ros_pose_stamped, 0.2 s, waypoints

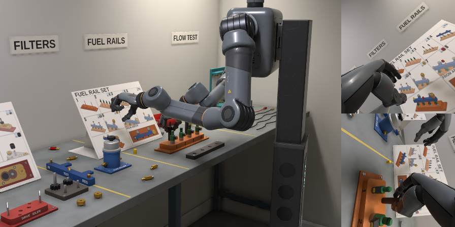R 412 -41 87, 26 -44 -86, 87 50 1, 12, tips 17 30 124, 25 59 125, 6 59 124, -14 43 56. L 550 160 184, 60 -12 -79, -77 17 -62, 40, tips 17 -18 124, 26 -75 124, 6 -75 124, -13 -40 66. Base. Camera -254 1623 544, 36 -91 -21, -93 -37 0
right_pose: {position: {x: 0.4121, y: -0.0409, z: 0.0872}, orientation: {x: 0.483, y: 0.834, z: -0.131, w: 0.233}}
right_gripper: {position: 0.0119}
right_thumb: {thumb_x: 0.0171, thumb_y: 0.0302, thumb_z: 0.1235}
right_index: {index_x: 0.0245, index_y: 0.0586, index_z: 0.1253}
right_middle: {middle_x: 0.0056, middle_y: 0.0585, middle_z: 0.1245}
right_ring: {ring_x: -0.0135, ring_y: 0.0425, ring_z: 0.0563}
left_pose: {position: {x: 0.5502, y: 0.1595, z: 0.1844}, orientation: {x: -0.595, y: 0.735, z: -0.252, w: 0.208}}
left_gripper: {position: 0.0402}
left_thumb: {thumb_x: 0.0167, thumb_y: -0.0184, thumb_z: 0.1238}
left_index: {index_x: 0.0261, index_y: -0.0751, index_z: 0.1244}
left_middle: {middle_x: 0.0056, middle_y: -0.0751, middle_z: 0.1245}
left_ring: {ring_x: -0.0131, ring_y: -0.0400, ring_z: 0.0664}
base: {forward: 0.0000, left: 0.0000, turn_left: 0.000}

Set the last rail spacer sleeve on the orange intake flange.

right_pose: {position: {x: 0.4123, y: -0.0408, z: 0.0882}, orientation: {x: 0.483, y: 0.834, z: -0.131, w: 0.233}}
right_gripper: {position: 0.0137}
right_thumb: {thumb_x: 0.0167, thumb_y: 0.0298, thumb_z: 0.1234}
right_index: {index_x: 0.0245, index_y: 0.0590, index_z: 0.1249}
right_middle: {middle_x: 0.0056, middle_y: 0.0605, middle_z: 0.1245}
right_ring: {ring_x: -0.0134, ring_y: 0.0426, ring_z: 0.0563}
left_pose: {position: {x: 0.5502, y: 0.1594, z: 0.1844}, orientation: {x: -0.595, y: 0.735, z: -0.252, w: 0.208}}
left_gripper: {position: 0.0406}
left_thumb: {thumb_x: 0.0163, thumb_y: -0.0180, thumb_z: 0.1239}
left_index: {index_x: 0.0261, index_y: -0.0743, index_z: 0.1244}
left_middle: {middle_x: 0.0056, middle_y: -0.0747, middle_z: 0.1245}
left_ring: {ring_x: -0.0132, ring_y: -0.0399, ring_z: 0.0664}
base: {forward: -0.0001, left: 0.0000, turn_left: 0.000}
